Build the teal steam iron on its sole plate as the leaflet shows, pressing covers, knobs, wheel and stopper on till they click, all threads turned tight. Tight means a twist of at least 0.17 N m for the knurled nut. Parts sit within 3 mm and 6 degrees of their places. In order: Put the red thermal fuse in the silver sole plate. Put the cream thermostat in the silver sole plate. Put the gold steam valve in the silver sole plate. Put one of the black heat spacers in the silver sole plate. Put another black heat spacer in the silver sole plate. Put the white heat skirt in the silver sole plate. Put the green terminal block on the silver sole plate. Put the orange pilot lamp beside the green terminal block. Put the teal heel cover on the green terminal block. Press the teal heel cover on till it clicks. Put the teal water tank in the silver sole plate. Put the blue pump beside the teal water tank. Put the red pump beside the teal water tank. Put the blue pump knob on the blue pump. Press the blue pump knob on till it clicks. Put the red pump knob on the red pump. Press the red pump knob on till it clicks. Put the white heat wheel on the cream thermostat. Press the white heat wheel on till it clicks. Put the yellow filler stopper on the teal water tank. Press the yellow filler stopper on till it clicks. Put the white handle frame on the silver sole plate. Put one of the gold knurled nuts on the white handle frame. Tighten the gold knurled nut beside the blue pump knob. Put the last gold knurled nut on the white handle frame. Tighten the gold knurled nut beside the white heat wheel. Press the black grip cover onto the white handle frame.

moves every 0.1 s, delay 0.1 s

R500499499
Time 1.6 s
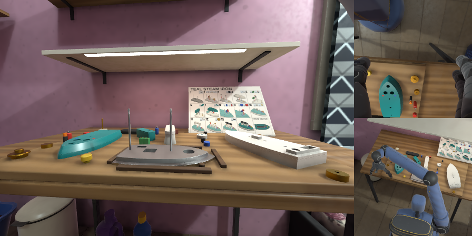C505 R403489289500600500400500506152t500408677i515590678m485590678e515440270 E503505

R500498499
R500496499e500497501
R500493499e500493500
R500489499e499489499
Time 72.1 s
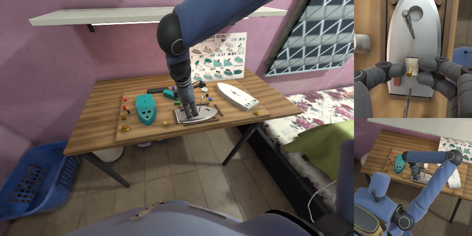C548 R517606359523597512520507402016t500478659i515517660m485517660e591468341 E503548

R498498499
hold
R498498498
R498499498
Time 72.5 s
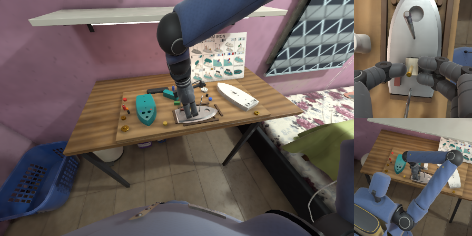C548 R516606359523597512520507402016t500478659i515517660m485517660e590468341 E503548

hold
hold
hold
R499504500500500499500
R500508500500500498500
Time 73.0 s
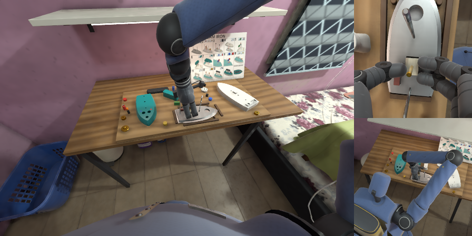C548 R516606358523597512520507402016t500478659i515517660m485517660e590468341 E503548

R500506500
R499502499e498500501
hold
hold
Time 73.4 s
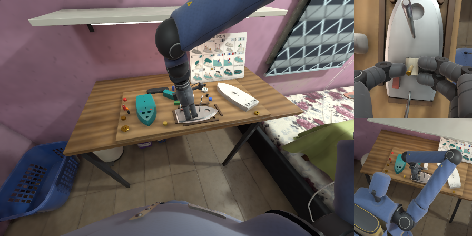C548 R516609358525596512520507402016t500478659i515517660m485517660e588469342 E503548

hold
hold
R500499500
R501500500t500508495m500497500
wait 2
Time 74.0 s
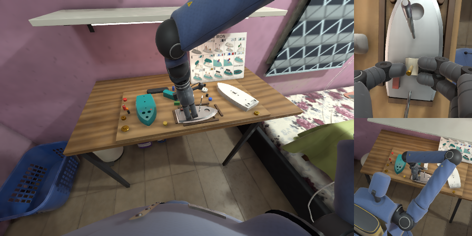C548 R517609359524596512520507402016t500478659i515517660m485517660e588469342 E503548

hold
hold
Rt500504498i500497498m500499500
Rt500500501i500499500m500499500
Rt500498500i500502500m500502500
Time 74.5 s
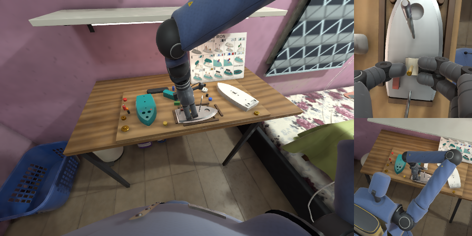C548 R517609359524596512520507402016t500478659i515517660m485517660e588469342 E503548

Rt500497500i500503500m500503500
Rt500496499i500505500m500505500
Ri500507500m500507501
Ri500505500m500508501
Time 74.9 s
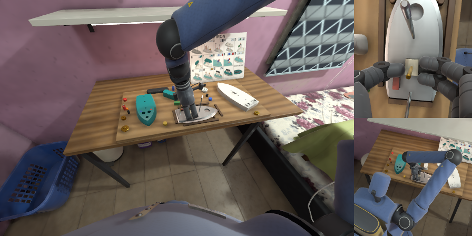C548 R517609359525596512520507402023t500475659i515520660m485519659e588469342 E503548

hold
Rm500506502
Rt500501500
Rt500501500
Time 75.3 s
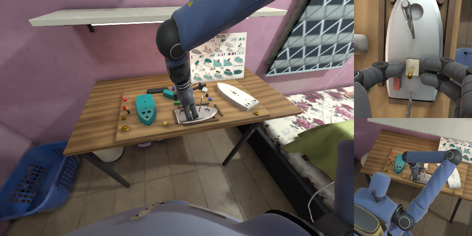C548 R517609359524596512520507402028t500474659i515524661m485525659e588469342 E503548

hold
hold
hold
hold
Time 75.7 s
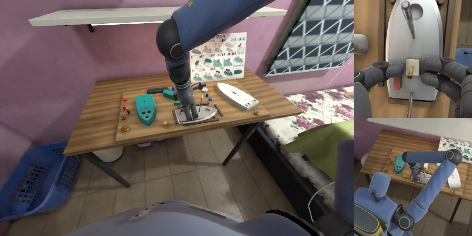C548 R517609359524596512520507402028t500474659i515524661m485525659e588469342 E503548

hold
Rm500503503
Rm500502503
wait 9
R499487499t500496500i500504500m500507503e500488491
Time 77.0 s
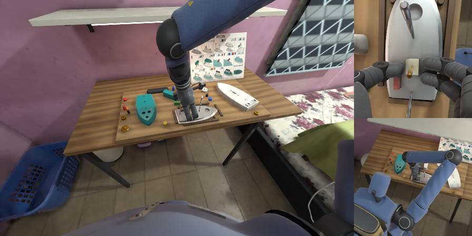C548 R517609359524596511520507402028t500474659i515524661m485524660e588469342 E503548

R499472499t500493500i500507500m500511503e496468475
R497454498m500507500e500460465
R493445497m500501498e505466467
R481451494500502502500e500477477
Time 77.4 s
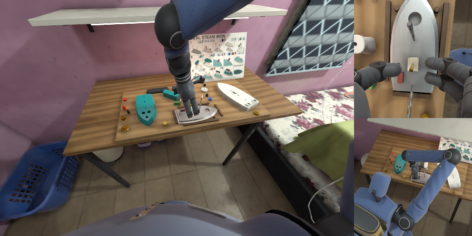C548 R516595359524596512520507402041t500468659i515530661m485533662e588455329 E503548

R465465490499504503500e488486490
R450483487498506504500m500499499e475497504
R443497484498507505500e469505513
R440504483498507506500e467509517
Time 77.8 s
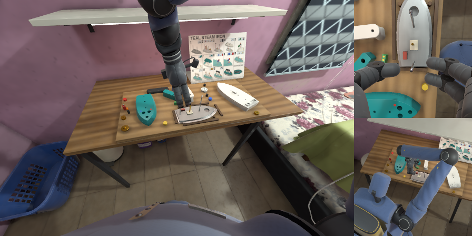C548 R503583355521597510514507401042t500467659i515531661m485531661e582451327 E503548

R440505482498507507500e467511517
R440505482498507507500
R440505481498507507500
R440505482498507506500
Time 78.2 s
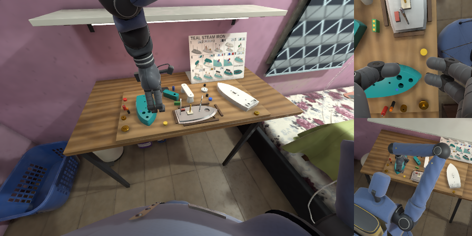C548 R475585347513599505502505400041t500467659i515531661m485531660e563456335 E503548

R440505482498507506500e464515514
R441507482498507506500e465516513
R444510483498506506500e467519514
R456522487498505505500e472525517
